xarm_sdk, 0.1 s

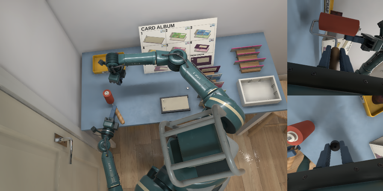R 580 -106 943, -1 2 -100, 43 -90 -2, 23. L 509 23 894, 47 -88 -6, -1 -7 100, 21. Base. Camera 46 183 2119, 29 -24 -93, -76 -65 -7
right.set_servo_cartesian([579.7, -105.6, 943.4, -178.7, 0.3, 25.4])
right.set_gripper_position(181)
left.set_servo_cartesian([508.5, 22.9, 893.7, 93.3, -2.3, 27.6])
left.set_gripper_position(165)
base.move(0.0, 0.0, 0.0)

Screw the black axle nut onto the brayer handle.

right.set_servo_cartesian([582.4, -69.9, 977.8, -177.9, 0.1, 26.5])
right.set_gripper_position(0)
left.set_servo_cartesian([508.5, 22.6, 894.5, 93.0, -2.5, 27.6])
left.set_gripper_position(3)
